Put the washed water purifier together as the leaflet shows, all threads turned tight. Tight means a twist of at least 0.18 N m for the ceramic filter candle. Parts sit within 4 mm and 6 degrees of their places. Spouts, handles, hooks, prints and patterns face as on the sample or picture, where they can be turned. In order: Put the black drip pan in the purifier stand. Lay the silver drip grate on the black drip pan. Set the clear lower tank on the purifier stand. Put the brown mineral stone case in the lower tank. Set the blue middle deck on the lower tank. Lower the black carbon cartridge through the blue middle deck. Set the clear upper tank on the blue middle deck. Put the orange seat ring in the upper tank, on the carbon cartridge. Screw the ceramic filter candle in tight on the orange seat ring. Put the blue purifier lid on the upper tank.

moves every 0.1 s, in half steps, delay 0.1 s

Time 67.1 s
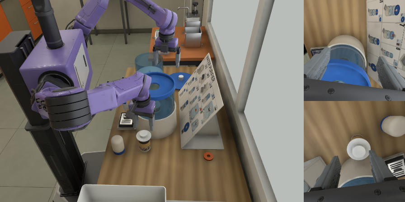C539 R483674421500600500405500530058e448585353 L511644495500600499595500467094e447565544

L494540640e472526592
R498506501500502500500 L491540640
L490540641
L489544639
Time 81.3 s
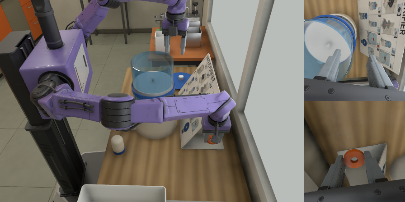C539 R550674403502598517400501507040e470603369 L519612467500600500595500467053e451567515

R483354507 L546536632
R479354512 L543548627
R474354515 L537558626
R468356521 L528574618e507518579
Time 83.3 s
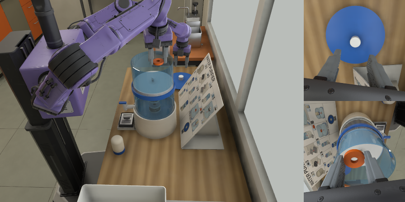C539 R499611447498599517401500488040e450568372 L535684552499600500594501467053e460596562

R475596579503490501500e539518534 L502544499
R486600552e539526522
R493598529e533530510
R497576514502498499500e523522502 L500500500
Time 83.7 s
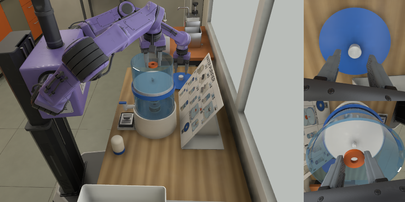C539 R494625462497599517402500482040e456569379 L536694553499600500594500467053e462601561

R498546504
hold
hold
hold
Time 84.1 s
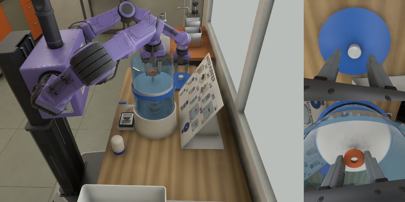C539 R494635463497598518402500481040e458572379 L536694553500600500594500467053e462601561

hold
R501500502 L499500503 B500500499
R505500504500498500500 L501500504500498500500 B498500497
R510500508 L504500509 B496500493
R513498508 L505498511 B494500489
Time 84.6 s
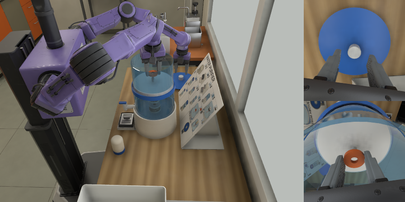C539 R494635463497598517402500481040e458572379 L536694553499600500595500467053e462601561

R517498511500498500500 L507498514502496499500 B492500485
R522500515500496500500 L509498521 B490500482
R526500521500494500500 L507500529500494500500 B489500480
R528500527500492500500 L506500539500492500500 B489500478
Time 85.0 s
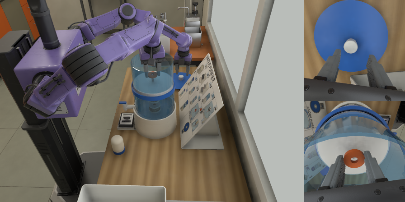C539 R493635460497598517401500484040e453572378 L538694549500600500594500465053e463602558

R529500533500492500500 L504500546500490500500 B488500477
R531500537500490500500 L502500551500490500500 B488500477
R531498540502490499500 L500498555500490500500e488512525 B488500478
R529498541501490497500 L497498557500490500500 B488500479
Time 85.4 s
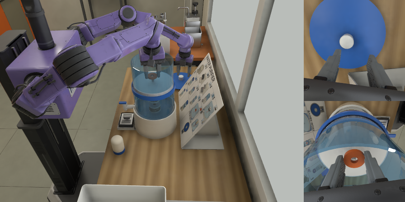C539 R493635458497598517401499485040e447574380 L539694546500600500593500464053e463604554

R529500541499490498500 L497500557500490500500 B489500480
R525500538500490500500 L495500554500490500500 B491500482
R521500536500490500500 L492500550500492500500 B493500485
R518502534500492500500 L490502547500492500500 B494500489
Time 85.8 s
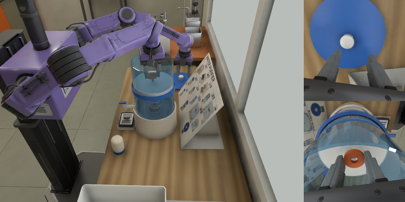C539 R493635459497598517401500485040e441576385 L539694547500600500593500464053e462606554

R513500530500492500500 L490500543500492500500 B496500493
R506500527 L486500538
R504498524502494499500 L488500532500494500500
R502500518 L489500524
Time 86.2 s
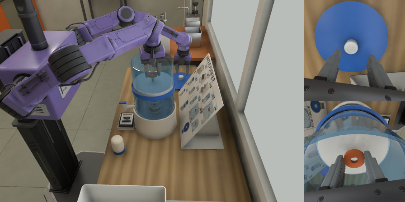C539 R494635461497598517402500483040e440577388 L537694551500600500594500466053e461605556

R502500513e507508507 L491500515500496500500
hold
hold
hold
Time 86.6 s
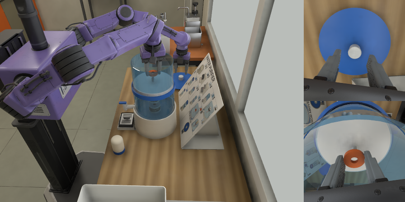C539 R494635464497598518402500481040e441578390 L536694553500600500595500468053e460604558

hold
R500516500
R498532501
R498542501
R498542501
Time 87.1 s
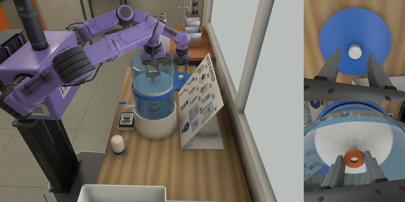C539 R494638464497598518402500481040e442579390 L536694553500600500595500468053e459604558

R500538500
R499534498
R500522500
hold
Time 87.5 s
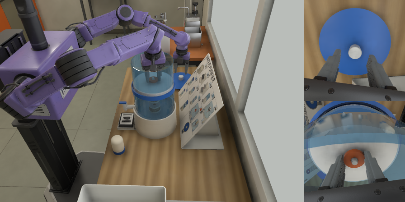C539 R494644464497598518402500481040e443580389 L536694553500600500595500468053e459604558

R500504500
hold
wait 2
R499502498500500500538
hold
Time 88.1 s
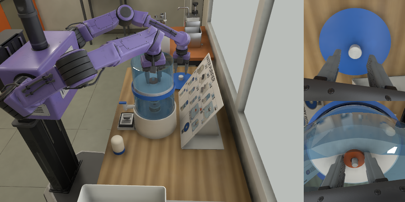C539 R494645464497598518402500481040e443581389 L536694553500600500595500468053e459604558

hold
R498500501
R498496501
R498472501
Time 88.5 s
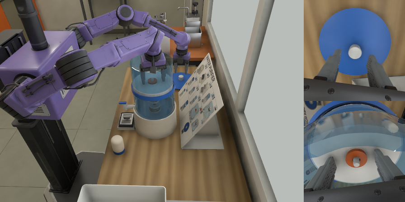C539 R494645464497598518402500481078e443581389 L536694553500600500595500468053e459604558

R500442500
R499406498e483472507
R496380493e478466507
R487372484
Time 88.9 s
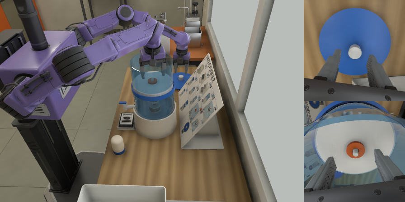C539 R494635464497598518402500481078e442578390 L536694553500600500595500468053e459604558

R477374472
R463398458
R448424443498496501500
R428454427496486501500
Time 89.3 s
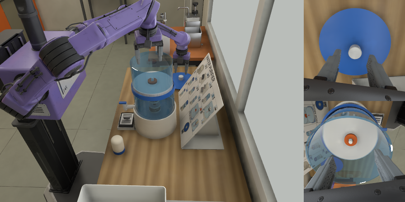C539 R489614458497598518402501481078e434570386 L536694553500600500595500468053e459604558

R411478415494474499500e448486407
R396496411492466498500e444498396
R390510409492460498500
R396520411492460498500
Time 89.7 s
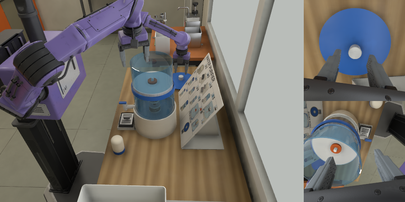C539 R476612445496599514405501468078e427568374 L536694553500600500595500468053e459604558

R405530414492462498500
R419552424492464498500
R432576432492464498500
R448604446491462497500e487558437
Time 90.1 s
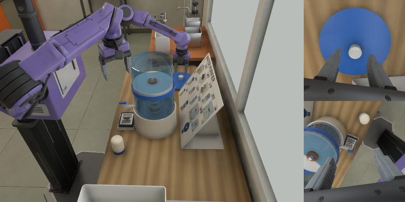C539 R460617432496599509414501448078e418571358 L536694553500600500595500468053e459604558

R460624457491460497500e501566447
R470634469492458496500e512570456
R477640477492460496500e517568467
R483640482494464494500e521566474
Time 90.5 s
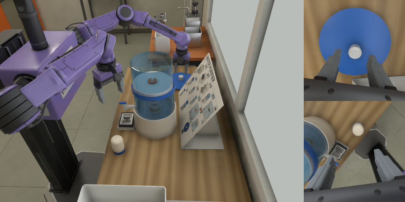C539 R454637424497600504428500430078e416581349 L536694553500600500595500468053e459604558

R487642487494468494500e526566481
R491636489497476495500
R493630493498482497500
R495620496
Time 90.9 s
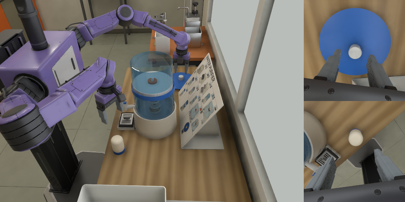C539 R452661422499600500442500419078e421592345 L536694553500600500595500468053e459604558

R496610498e524552501
R497600499e523550502
R497586499e518548498
R499558498e512534500
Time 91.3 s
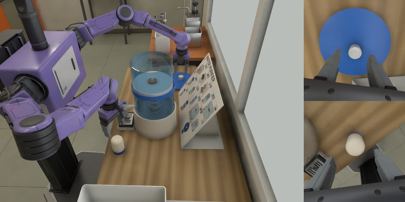C539 R452679422500600500444500417078e425601345 L536694553500600500595500468053e459604558

Re506514501
R500510500
hold
hold
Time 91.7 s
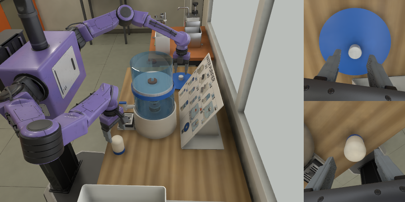C539 R451685422500600500444500417078e426605345 L536694553500600500595500468053e459604558

hold
R499520498
R497542499
R497566499
R499576498e515540505
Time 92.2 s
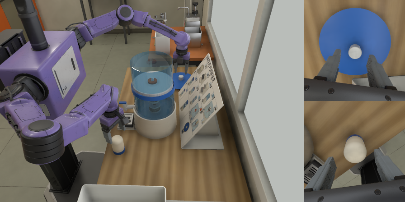C539 R451687422500600500444500417078e427606346 L536694553500600500595500468053e459604558

R500574500e515542505
R500562500e512540507
R498540501
hold
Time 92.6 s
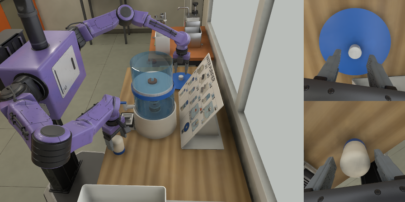C539 R451699422500600500444500417078e430612347 L536694553500600500595500468053e459604558

R500504500
hold
hold
R500500500500500500460
R500500500500500500460
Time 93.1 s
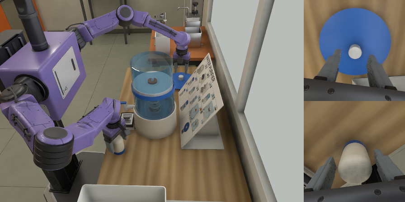C539 R451702422500600500444500417078e430614347 L536694553500600500595500468053e459605558

R500500500500500500460
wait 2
R500500500500500500460
R500500500500500500490
R500500500500500500490
R500484500500496500490
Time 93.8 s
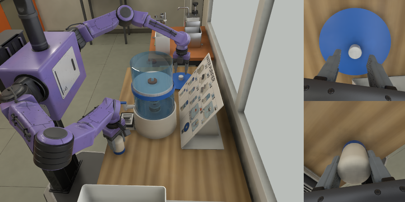C539 R451702422500600500444500417053e430614347 L536694553500600500595500468053e459605558

R500458500500492500500
R500428500500484500500
R501404502500476500500
R499390503500470500500e477450491
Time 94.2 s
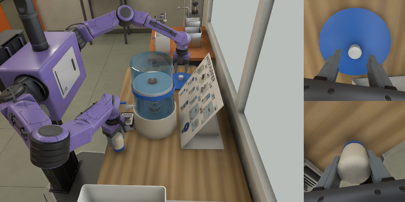C539 R451695422500600500449500414053e429611346 L536694553500600500595500468053e459605558

R501382502500464500500e475450490
R501374502500460500500e473450492
R502366503500456500500e474450493
R503360505500454500500
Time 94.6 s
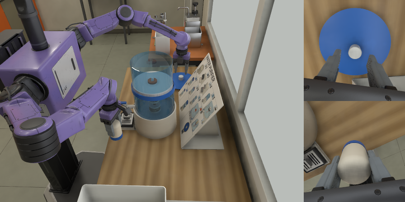C539 R452675422500600500467501406053e425603344 L536694553500600500595500468053e459604558

R505358508500452500500
R507356510498450501500
R508356512498450501500
R510356515498450501500e495448522
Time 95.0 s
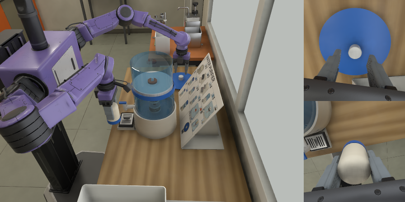C539 R452652423500600500494500400053e421593345 L536694553500600500595500468053e459604558

R512356518500450500500
R516358525500450500500
R521362532500450500500
R529370541500452500500
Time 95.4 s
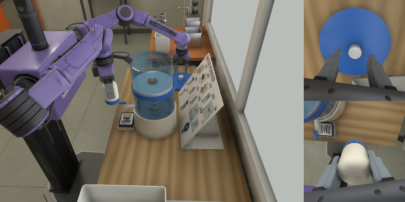C539 R455628426500600500523500403053e420584349 L536694553500600500595500468053e459604558

R536384551500454500500
R547402565500456500500
R562422579500454500500e557472594
R577440588500458500500
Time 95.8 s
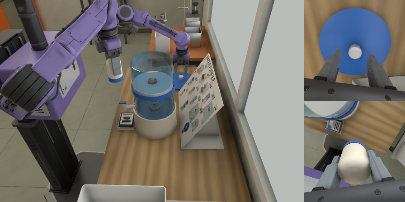C539 R461609435500600500548500412053e424575360 L536694553500600500595500468053e459604558

R591458591502464499500
R601476589502474499500
R607496583
R603522573
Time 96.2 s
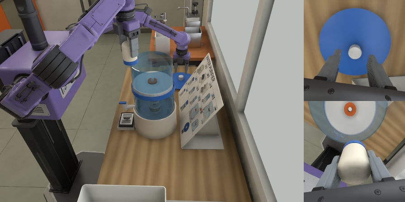C539 R476602450499600500565501424053e434573378 L536694553500600500595500468053e459604558

R591546562
R573572550
R555598536e544566531
R537608524
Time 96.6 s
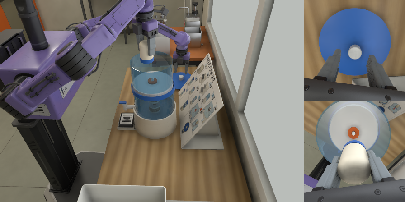C539 R491612461499600500566500425053e444580396 L536694553500600500595500468053e459604558

R522604512
R511578505
R503546501
hold
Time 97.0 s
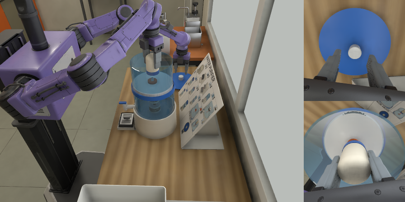C539 R494625463500600500565500424053e448588395 L536694553500600500595500468053e459604558

hold
hold
hold
R498516501
R497530502
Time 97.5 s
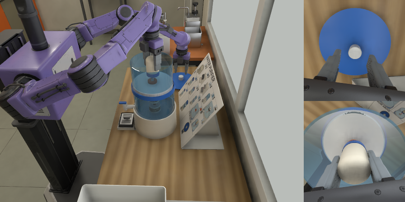C539 R494627463500600500565500424053e448589394 L536694553500600500595500468053e459604558

R497540502
R498536501
R498526501
hold
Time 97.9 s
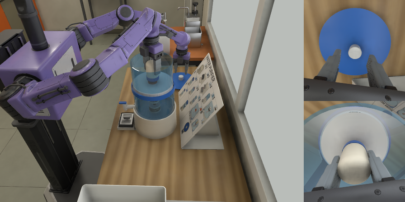C539 R494633463500600500565500424053e449591393 L536694553500600500595500468053e459604558

hold
R499500498498498501500
hold
hold
R499500498498500501500
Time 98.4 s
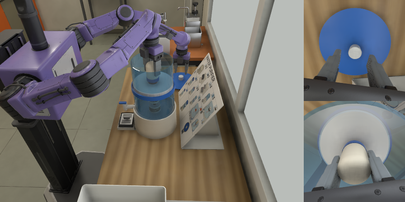C539 R494634463500600501566500425053e449592393 L536694553500600500595500468053e459604558

R500502500498524501500
R500502500498568501500e493482504
R500502500498608501500
R500504500498632501500
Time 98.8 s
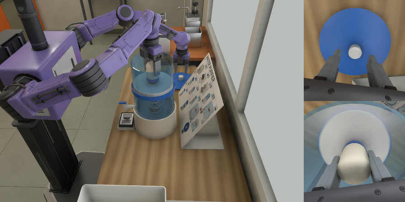C539 R494634463500600501556500417053e449591393 L536694553500600500595500468053e459604558

R499504498498638501500e479452512
R499504498498640501500
R499504498498640501500
R499504498501640502500e475454521
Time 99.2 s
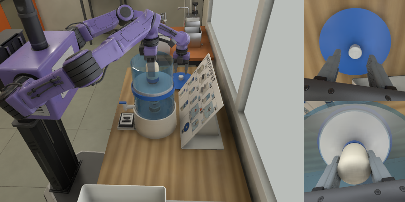C539 R494634463500600500483500402053e445583394 L536694553500600500595500468053e459604558

R501504497501642502500
R502504499500642500500
R502504499500640500500e473462528
R502504499500640500500
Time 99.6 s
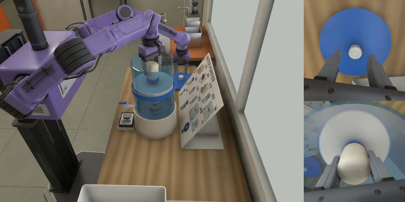C539 R494634463500600500417500445053e441575398 L536694554500600500595500468053e459604558

R501504497500640500500
R501504497500642500500
R501504497500642500500e471468536
R501504497500640500500
